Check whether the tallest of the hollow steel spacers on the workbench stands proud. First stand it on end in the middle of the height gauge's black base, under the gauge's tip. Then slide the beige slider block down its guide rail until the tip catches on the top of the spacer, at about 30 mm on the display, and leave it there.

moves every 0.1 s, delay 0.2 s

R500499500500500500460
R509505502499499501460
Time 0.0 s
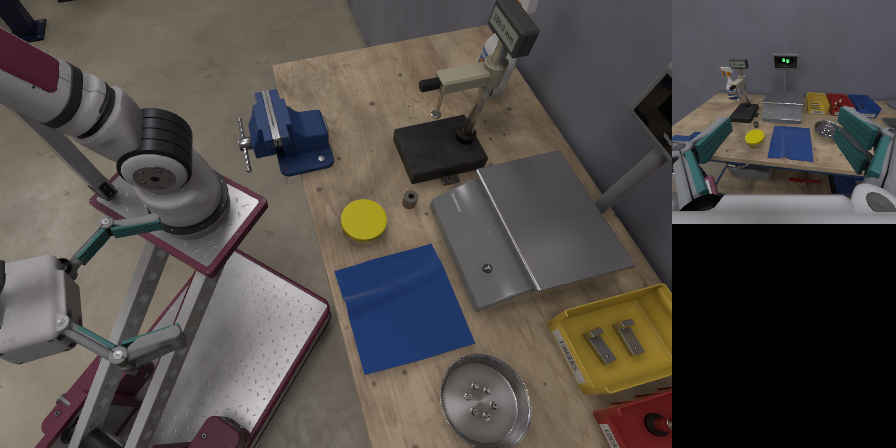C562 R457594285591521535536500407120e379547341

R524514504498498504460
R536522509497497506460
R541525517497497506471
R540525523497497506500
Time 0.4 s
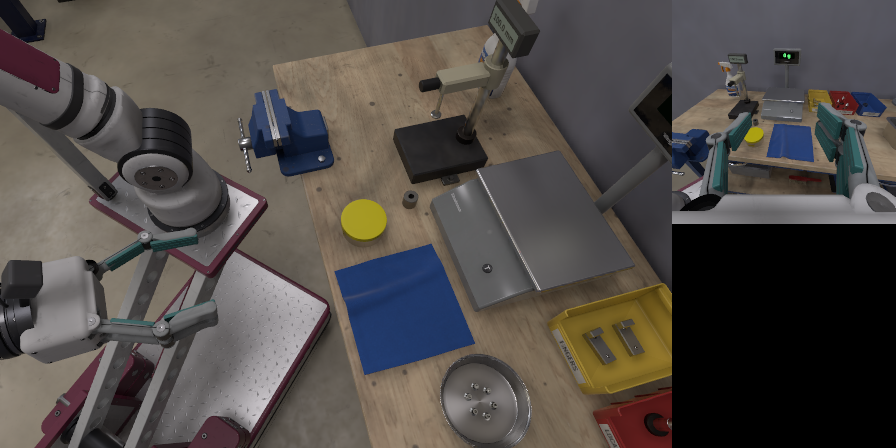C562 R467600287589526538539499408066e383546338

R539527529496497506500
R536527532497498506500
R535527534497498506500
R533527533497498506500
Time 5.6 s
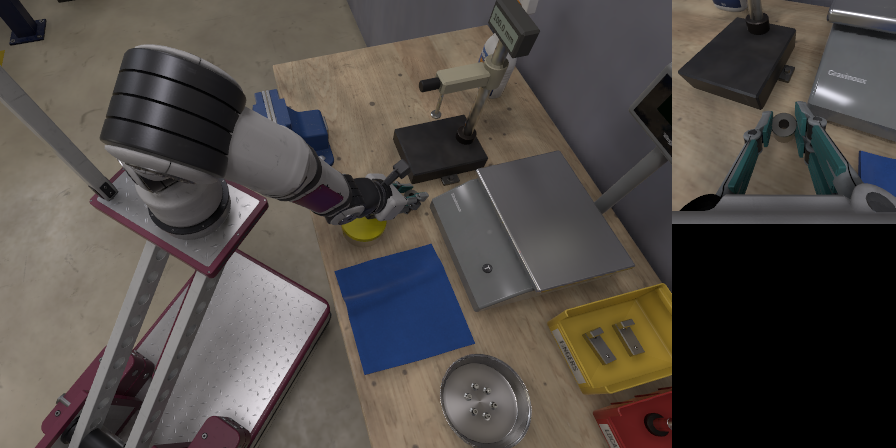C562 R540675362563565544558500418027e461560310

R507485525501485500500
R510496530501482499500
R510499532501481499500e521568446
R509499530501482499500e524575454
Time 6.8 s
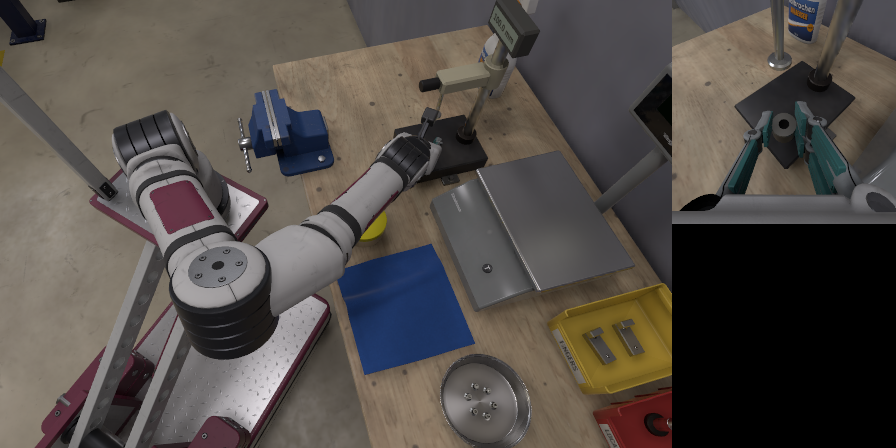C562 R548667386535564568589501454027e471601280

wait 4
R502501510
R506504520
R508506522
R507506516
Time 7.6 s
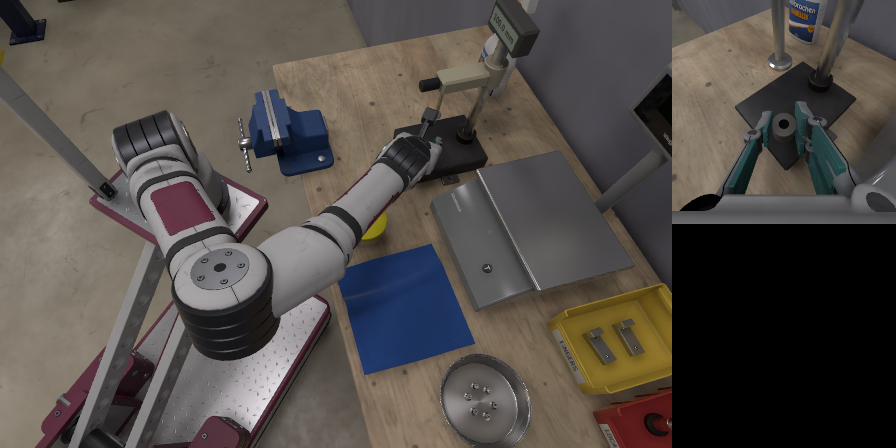C562 R548668387535564568589501454027e472600282

R503504510
R500502503
R499500500
hold
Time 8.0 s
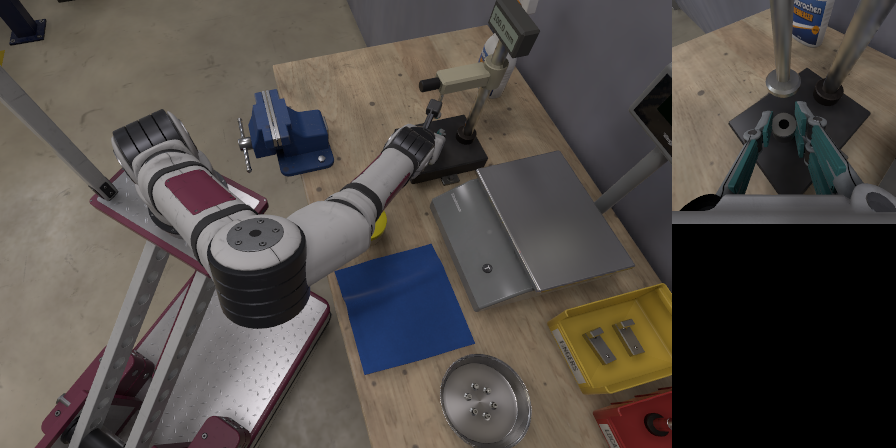C562 R551671395535564568589501454027e480598289

hold
R499500500499500500531
hold
hold
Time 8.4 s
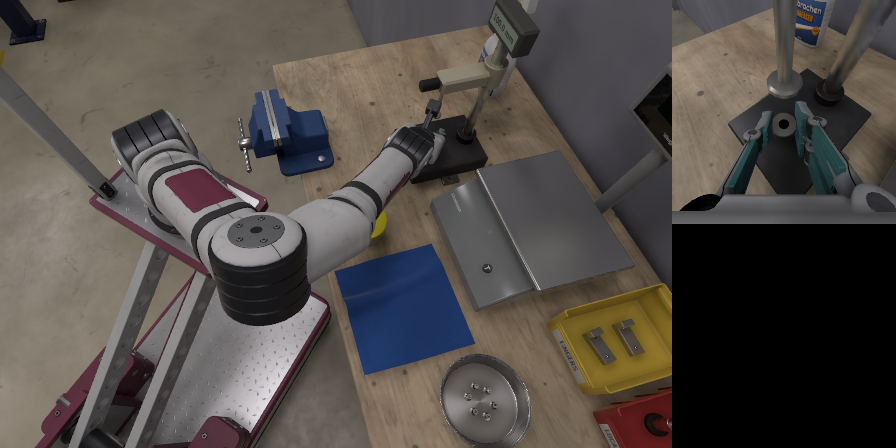C562 R551671395535564568589500454032e480597289

hold
R496495493500502501500
R490490483499504501500
R486484477497507502500
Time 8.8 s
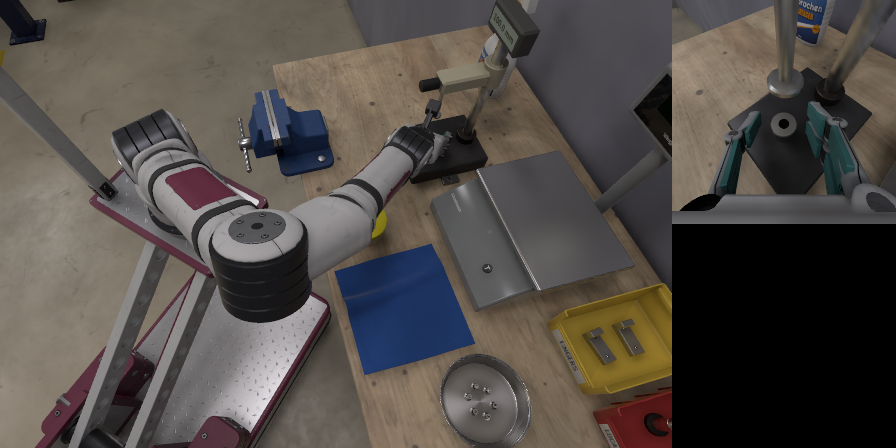C562 R551672395535565568589500454058e480597289

R484480478495511504500e469444516
R483477485494514505500e469434532
R484475493494514506500e472437541
R486475500494514507500e475446544
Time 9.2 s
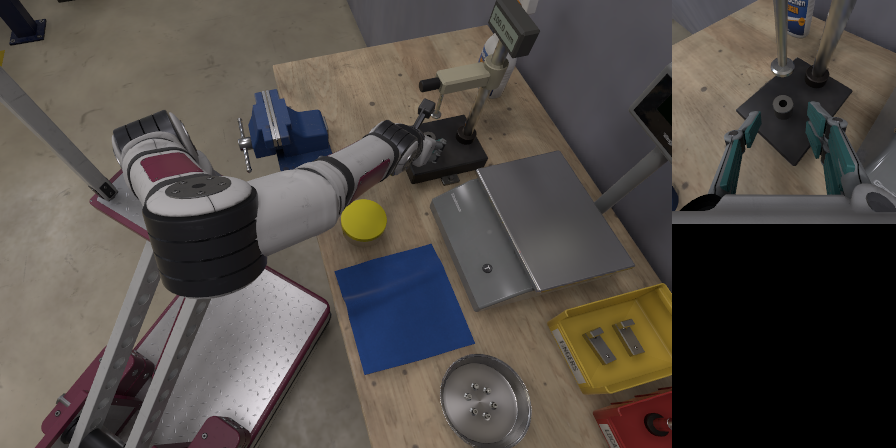C562 R545664386541569559581501442058e470582291

R487474503493515508500
R487475504493515508500
R487474503493515507500
R487474503494515507500
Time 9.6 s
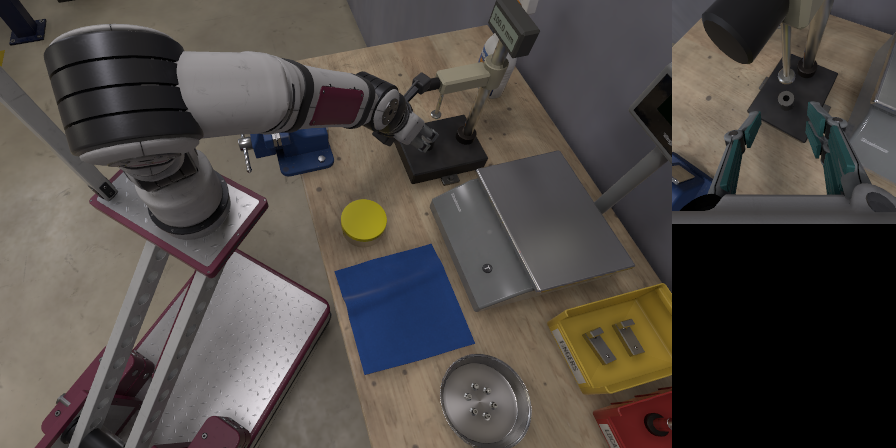C562 R539653386545579542566503425058e458558310

R488473503494515508500
R491475504494515508500
R497476506494514507500
R506476510495513507500e507497518
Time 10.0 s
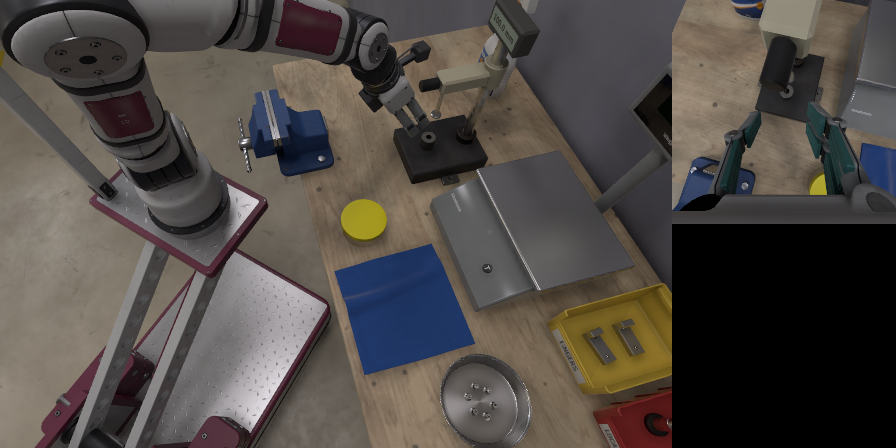C562 R534641388542588522544502410058e446545328

R516478512496512507500e522504512
R518484510497509505500
R511491506499505503500
R504496501
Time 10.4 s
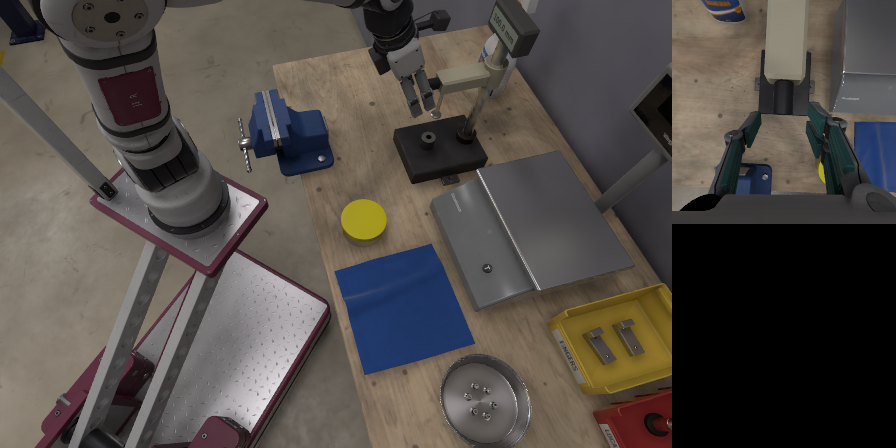C562 R538633392537592511529500404058e450544333

hold
hold
hold
hold
hold
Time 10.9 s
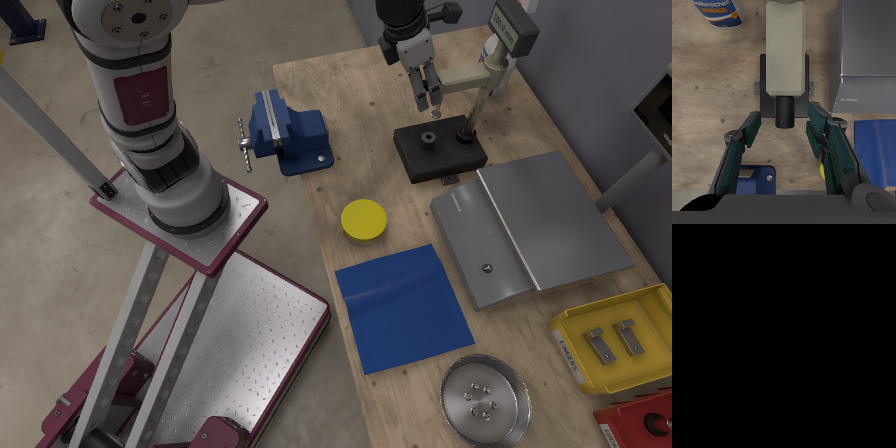C562 R540632393536593510526500403058e454546335

R500498499
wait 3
R500499499500500500460
R500501498500500500460
R499510498500500500460
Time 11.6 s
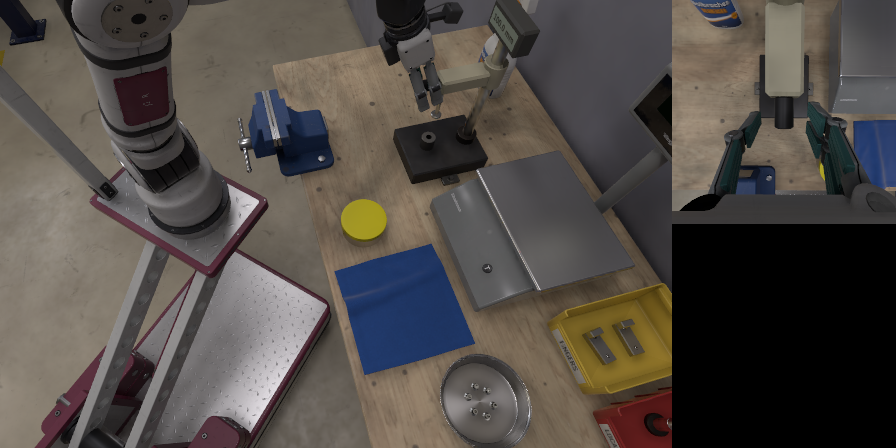C562 R540632392536593510526500403058e454546335

R499521499500500500468
R499529498
R499530498
R499525498
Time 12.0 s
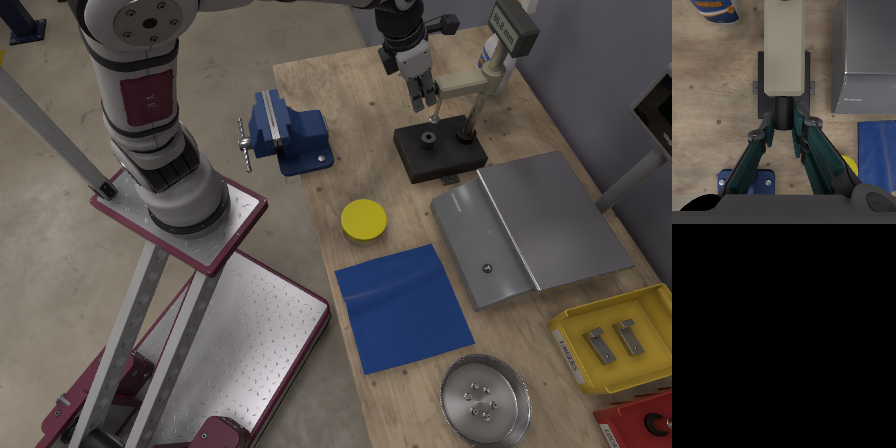C562 R541638392536593509526500403020e456546335

R499518497
R499512497
R499508497
R499504497e502500503
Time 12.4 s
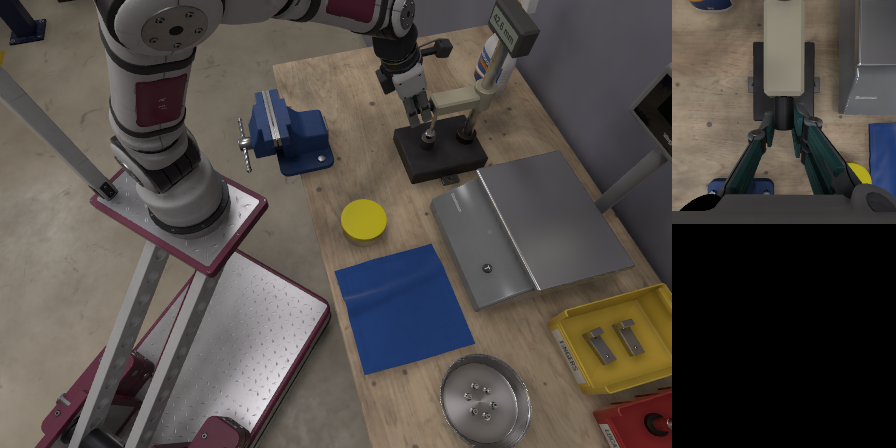C562 R541648393536593509525500403020e461548335

Re500499503
hold
hold
R499501497
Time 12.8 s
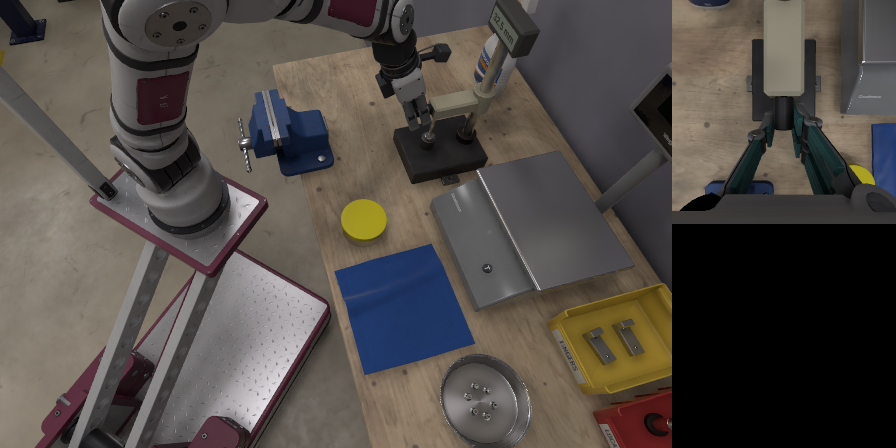C562 R541650393536593509525500403020e461548337

R499503497
R499504497
R499503497
hold
hold
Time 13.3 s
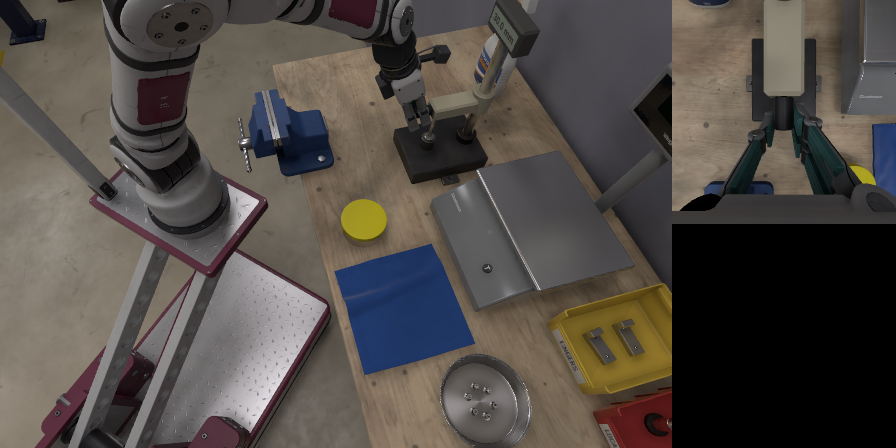C562 R541651393536593509525500403020e462548337

R499503497499499500539
hold
hold
hold
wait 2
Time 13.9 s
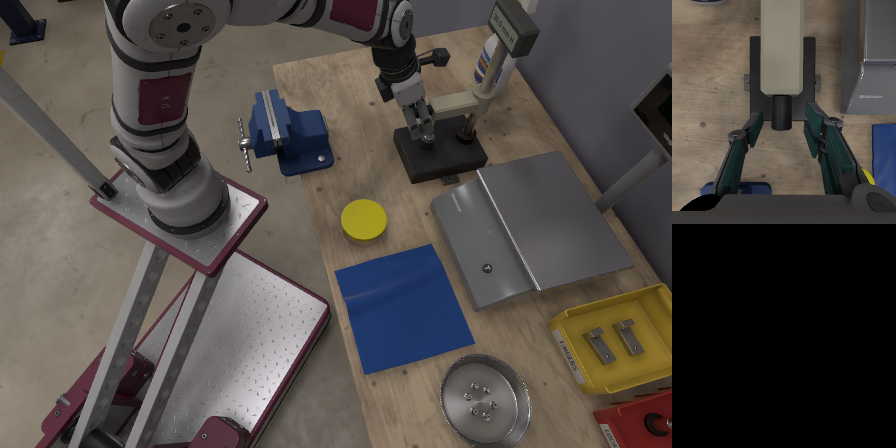C562 R541652392536593509526499403059e462549337

R494496498
R484491495
R476482493
R475473492501500499500
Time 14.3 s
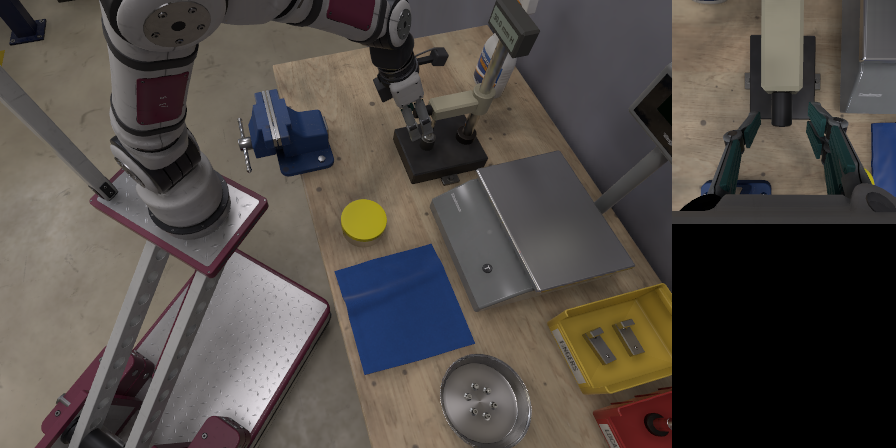C562 R538650391536593509526499403060e459547337

R477469493501500498500
R481468495500500498500e465492494
R485468496500499498500e475498483
R489472496501499498500e482502479
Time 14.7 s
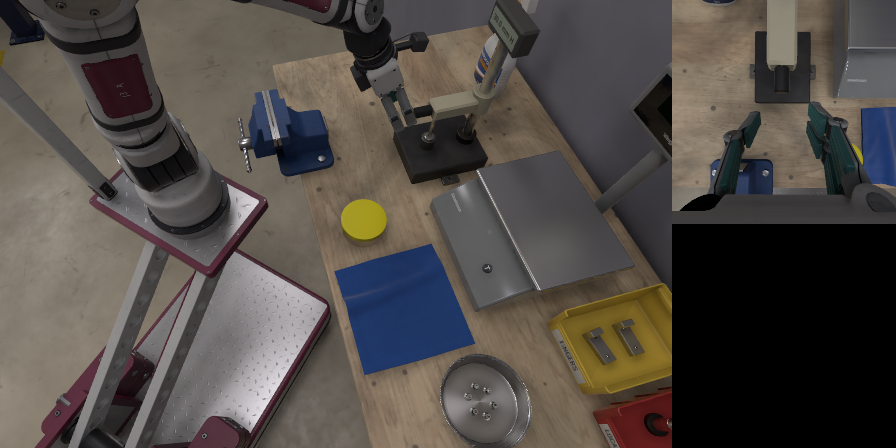C562 R528638389539592510526499403059e441541336

R492478497
R495487499
R498495500500500500500
hold
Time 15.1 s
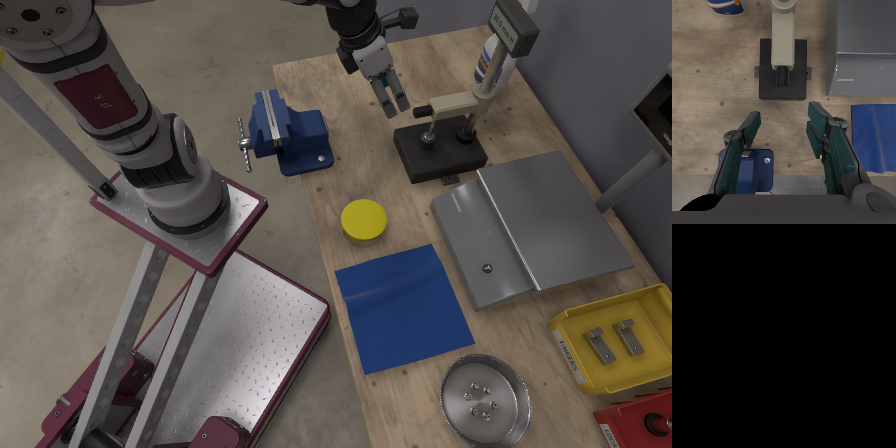C562 R524629387540591511527499404059e436542329

hold
hold
hold
hold
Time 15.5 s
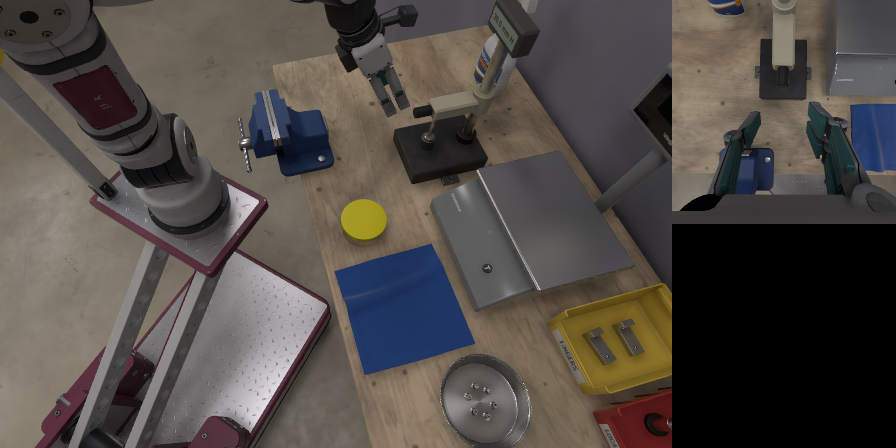C562 R524629388540591511527499404059e436542329

hold
hold
hold
hold
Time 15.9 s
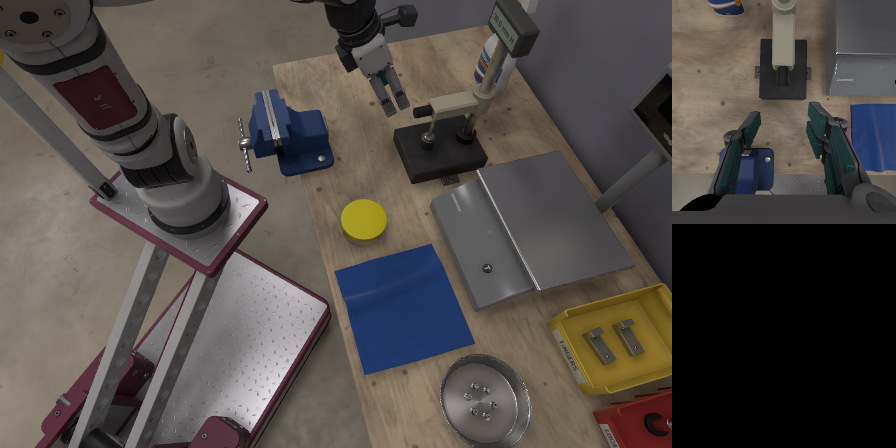C562 R524629388540591511527499404059e436542329

hold
hold
hold
hold
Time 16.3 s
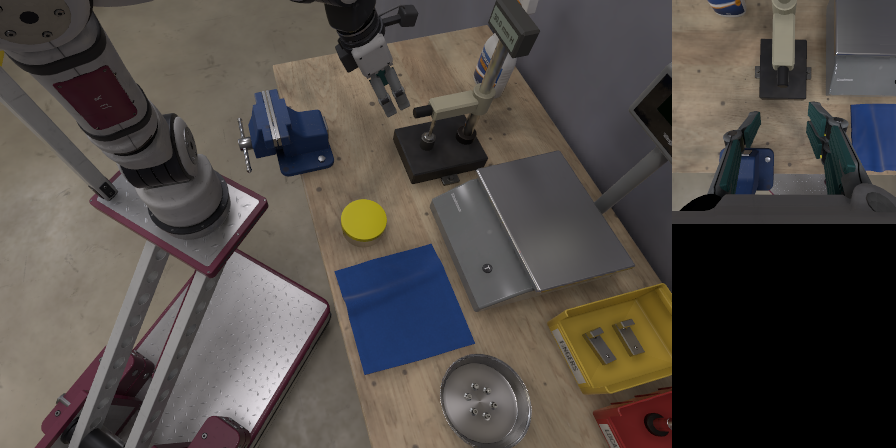C562 R524629388540591511527499404059e436542329

done
